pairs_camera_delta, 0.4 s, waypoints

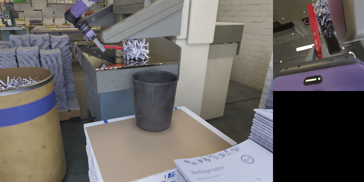R -219 -270 1282, 57 66 49, 36 34 -87, 22. Camera 1158, 0 -93 -36

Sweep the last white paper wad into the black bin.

position x=+27 y=+26 z=-67 rotation rx=-0.1 ry=-0.1 rz=-0.6 grip=-22
